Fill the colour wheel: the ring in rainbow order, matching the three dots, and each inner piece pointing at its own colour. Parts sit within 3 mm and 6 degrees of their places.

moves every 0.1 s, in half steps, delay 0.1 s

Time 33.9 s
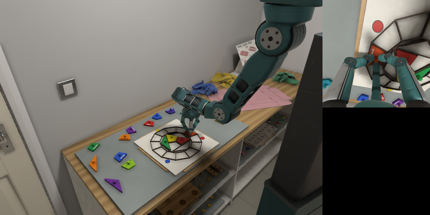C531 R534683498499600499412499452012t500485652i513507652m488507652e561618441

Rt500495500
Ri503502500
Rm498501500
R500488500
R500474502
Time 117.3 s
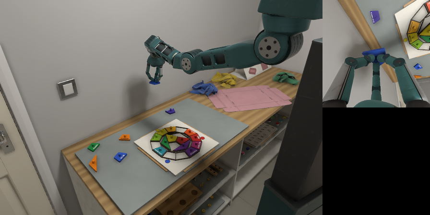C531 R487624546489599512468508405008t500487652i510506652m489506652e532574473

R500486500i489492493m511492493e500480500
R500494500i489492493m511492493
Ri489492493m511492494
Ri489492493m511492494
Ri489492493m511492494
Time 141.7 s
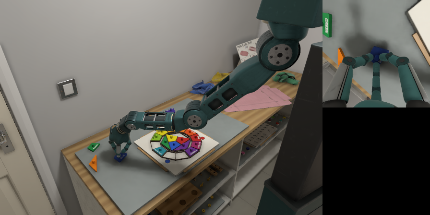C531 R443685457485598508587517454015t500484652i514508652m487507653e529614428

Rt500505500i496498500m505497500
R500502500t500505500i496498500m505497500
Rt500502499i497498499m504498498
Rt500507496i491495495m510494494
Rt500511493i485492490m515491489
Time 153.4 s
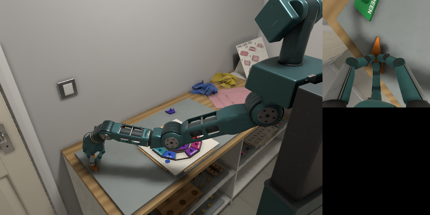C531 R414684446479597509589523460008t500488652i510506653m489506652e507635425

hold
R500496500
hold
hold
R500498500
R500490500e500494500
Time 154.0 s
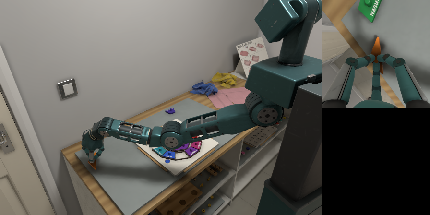C531 R414681446479597509589523460008t500488652i510506653m489506652e507635425

R500480500e500482500
R500470500e500470500
R502462500e500462500
R502452500e500456500
R502444500e500452500
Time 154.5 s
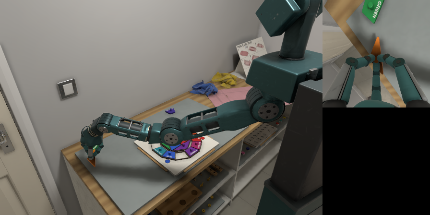C531 R414674446479597509589523460008t500488652i510506653m489506652e507627425

R500444500e498452500
R500454500e500456500
R500460500e500456500
R500456500e500454500
R500452500e500454500
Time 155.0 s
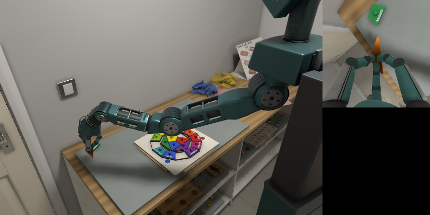C531 R414662446479597509589523460008t500488652i510506653m489506652e507618425

R500454500e500456500
R500456500e500458500
R500458500e500458500
R500460500e500458500
R500458500e500458500
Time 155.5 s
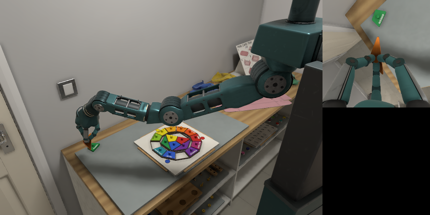C531 R414650446478597509589524460008t500488652i510506653m489506652e507604425

R502458500e500460500
R500456500e500458500
R500462500e500458500
R500460500e500458500
R500460500e500458500
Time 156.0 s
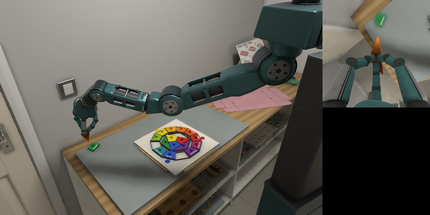C531 R414639446479597509589523460008t500488652i510506653m489506652e507593425

R500456500e500458500
R502460500i489492493m511493493e500460500
R502456500e500458500
R500456500e500456500
R500458500e500456500
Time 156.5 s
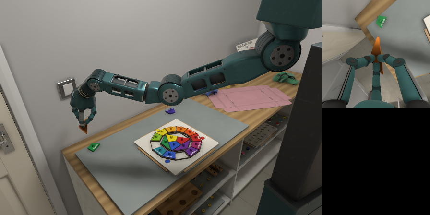C531 R414628446479597509589523460008t500488652i510506653m489506652e507582425

R500466500i489492494m510493494e500458500
R500476500i489492494m510493494e502466500
R500488500i489492493e500480500
Ri489492493m510493494
Ri489492493m510493494
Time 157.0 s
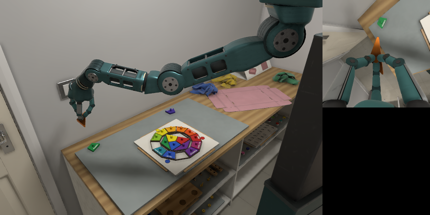C531 R414622446479597509589523460008t500488652i510506653m489506652e507575425

Ri489492493m510493493
Ri489492493m510493493
Ri489492493m510493493
R508500503500504500500i489492493m510493494
R517506508500510500500i489492493m510493494
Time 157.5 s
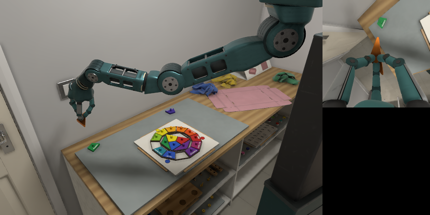C531 R414622446479597509589523460008t500488652i510506653m489506652e507575425

R537516515500522500500i489492493m510493494
R558526525500534500500i489492493m510493494
R578536531500546498500t500510495i488492493m511493494
R591542538498554498500t500511494i487491491m513492492
R599546541498558498500t500512493i485490490m514491491
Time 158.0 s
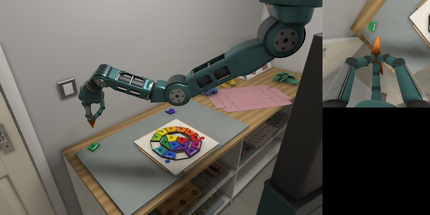C531 R427628452482597515574523437008t500488652i510506653m489506652e516591424

R602550543500560498500i484489490m515490491
R600548543500562498500t500512494i485489490m515490491
R602550545498562498500i485489490m515490491
R600550545498562498500i485489490m515490491
R602550545498562498500i485489490m515490491
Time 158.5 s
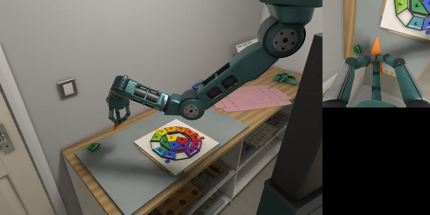C531 R454641464492598520531521407007t500488652i510506653m489506652e528603425

R600550543498562498500i485489490m515490491
R602552545498562498500t500511495i487491492m512492493
R600552545498560498500t500512494i485490490m514491491
R602552545498560498500t500511494i487491491m512492492
R602552545498560498500t500509495i489491492m511493493
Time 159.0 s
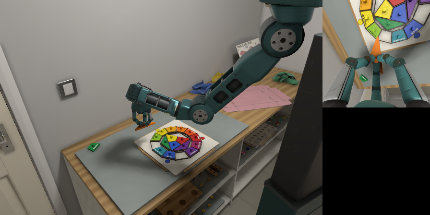C531 R480654476504598519478520404007t500488652i510506653m489506652e537610429

R600552545500560500500t500509496i489492494m510493494
R600554543500560500500i489492494m510493494
R599556543498560500500i489492494m510493494
R593556541498556500500i489492493m510493494
R581554537500548500500t500510495i488491492m511492493
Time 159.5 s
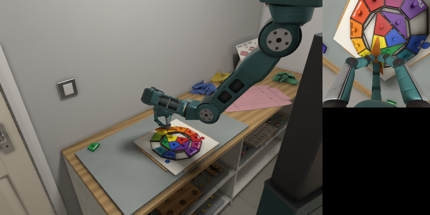C531 R506668488512598513432518429008t500488652i510506653m489506652e545613437

R562548528500536500500t500509495i489492493m510493494
R539538518500522500500i488491492m511492493
R519524508500512500500t500511494i487490491m512492492
Rt500509496i489492493m510493494
Ri489492493m510493494
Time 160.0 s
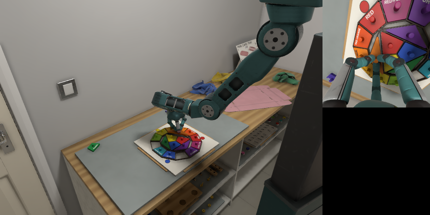C531 R518678493515598510417518448007t500488652i510506653m489506652e547612440

Ri489492493m510493494
R500500500i489492493m510493494
R500504500i489492493m510493494
R500512500498500500500i489492493m510493494
R498514500i489492493m510493494
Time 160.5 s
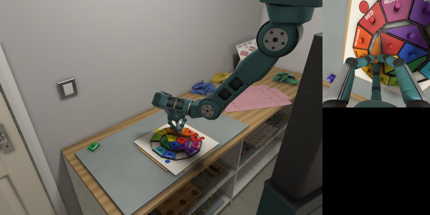C531 R518679493515598509417518447008t500488652i510506653m489506652e547612441

R498512502498502500500i489492493m510493494
R500512500t500505498i495496497m505496497
R500512500t500499500i499500500m501500500
R500508500i501500500m499500500
R500504500t500498500i501501500m499501500
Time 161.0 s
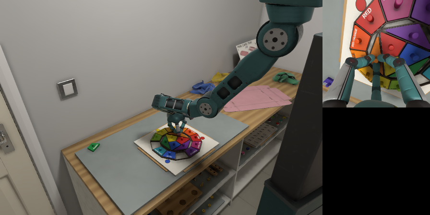C531 R518682493515598508416517448011t500486653i511506653m488507652e546611442

R500502500i502501499m498501499
Rt500497499i502501499m498501499
Rt500495500i506503500m495503500
Ri505503500m496502501
R500500500m498501501
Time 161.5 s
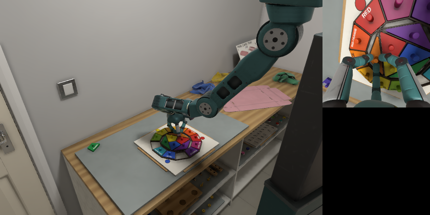C531 R518683493515598508416517448021t500481652i516509653m484509652e546611442

R500494500
R500482500
R499470506500498500500
R499460516500496502500
R497448536502490502500
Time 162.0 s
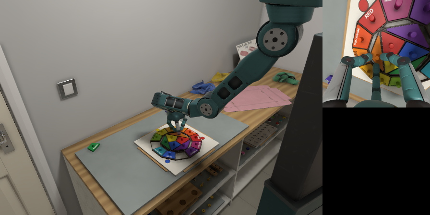C531 R517677495514599509417517447023t500480653i517510652m483510652e547611442

R495432558502484504500
R493422576502480504500
R492418586501476506500
R492418590503476506500
R491418594503476506500
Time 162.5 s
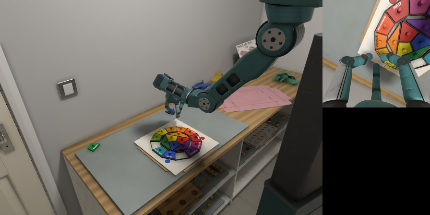C531 R515658514508599512427514433023t500480653i517510652m483510652e546607450

R492420592501474506500
R491422594501474506500
R491422594501474506500
R491422594501474508500
R492424592501476508500
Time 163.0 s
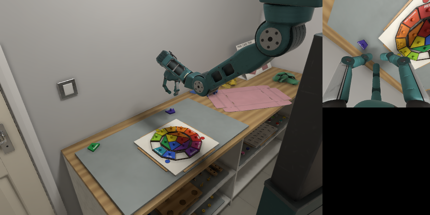C531 R512637538499599513444511418023t500480653i517510652m483510652e543595465

R492426592501476508500
R492430586501478506500
R495440574501480506500
R495454556502484504500
R497470538500490504500
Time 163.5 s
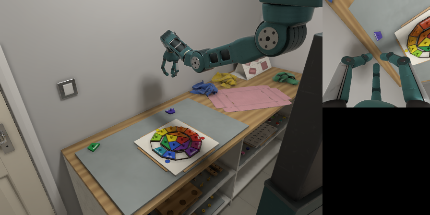C531 R510621558492599512460508409023t500480653i517510652m483510652e543575480

R498482522500494502500
hold
R498498502
hold
hold
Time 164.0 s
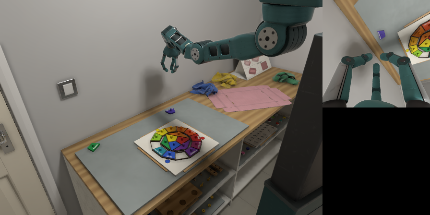C531 R510619561491599512462508408023t500480653i517510652m483510652e543570482

hold
R500504498
R500510500e502514498
R500520500e500524498
R500528500e500532500
R500536500e500538498
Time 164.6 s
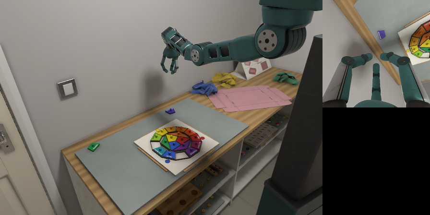C531 R510622561491599512462508408023t500480653i517510652m483510652e543575482

R500546500e502546498
R500554500e502550498
R500560500e502552498
R500556500e500550498
R500548500e500548500
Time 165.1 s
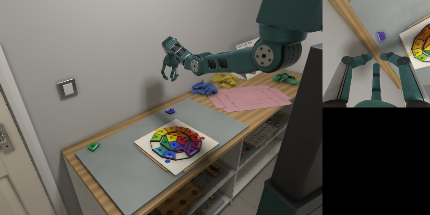C531 R510635561491599512462508408023t500480653i517510652m483510652e543587482

R500546500e500548500
R500546500e500548500
R500548500e500548500
R500546500e500548500
R500546500e500548500
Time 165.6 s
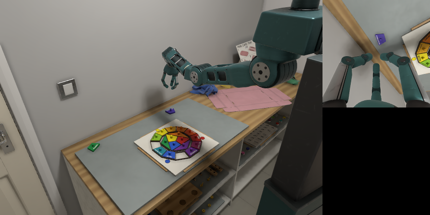C531 R510648561491599512462508408023t500480653i517510652m483510652e543600482

R500546500e500548500
R500550500e500550498
R500548500e500550500
R500548500e500548500
R500546500e500548500
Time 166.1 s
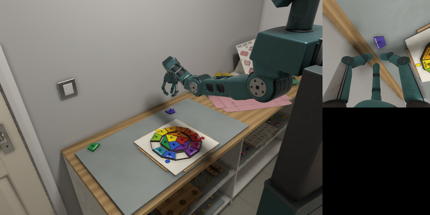C531 R510660561491599512462508408023t500480653i517510652m483510652e543612482

R500546500e500548500
R500546500e500550500
R500546500e500548500
R500546500e500548500
R500540500e500548500
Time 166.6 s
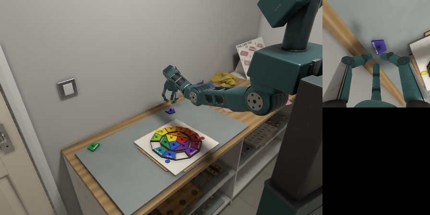C531 R510672561491599512462508408023t500480653i517510652m483510652e543625482

R500532500e500542500
R500522500e500528500
hold
hold
R500504500
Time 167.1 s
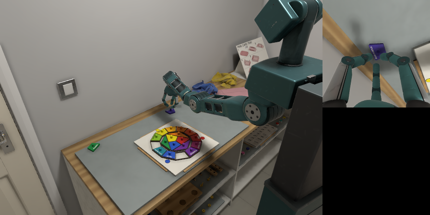C531 R510678561491599512462508408023t500480653i517510652m483510652e543631482

R500520500
R500532500502500500500t500503500i498499500m502499500
R500536498t500505500i496498500m504497500
R500530500t500505500i496498500
R500518500t500505500i496497500m505497500
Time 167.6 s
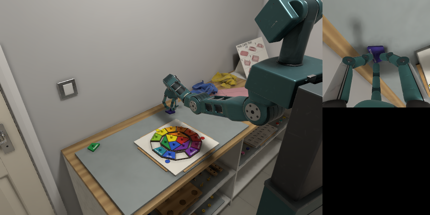C531 R509684561491599513462508408017t500484653i515509653m486508653e543633481

R500508500t500505500i495497500m505497500
Rt500505500m505497500
R500502500t500502498i497498498m503498498
Rt500507496i491495494m509495494
Rt500512493i485492490m515491490
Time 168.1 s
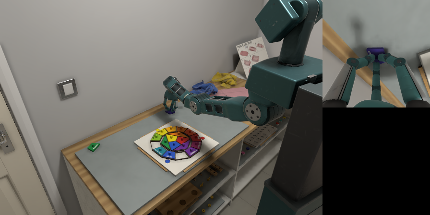C531 R510686561491599513462508408009t500488653i512507653m489506653e543633481

Rt500513493i484491490m516491489
Rm516491490
R500490500
R500474500
R500470500
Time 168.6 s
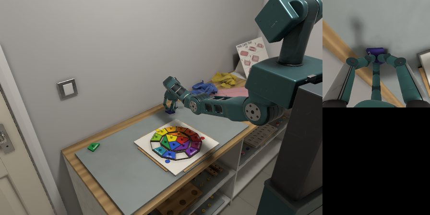C531 R510685561491599513462508408007t500489652i511506652m490506652e543632481

hold
R500496500
hold
hold
R500498500
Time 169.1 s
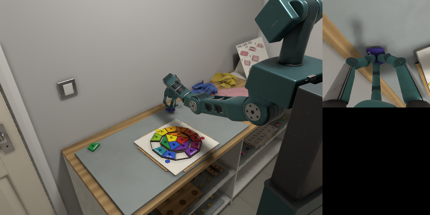C531 R510681561491599513462508408007t500489652i511506652m490506652e543632481

R500490498e500492500
R500480500e500482500
R500470500e500470500
R500462500e500462500
R500452500e500456500
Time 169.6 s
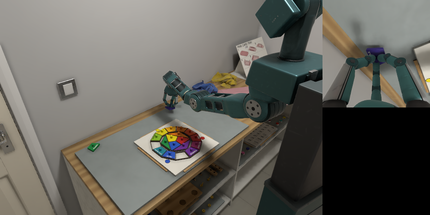C531 R510675561491599513462508408007t500489652i511506652m490506652e543626481

R500446498e500454500
R500448498e500454500
R500450500e500452500
R500456500e500454502
R500456500e500456502
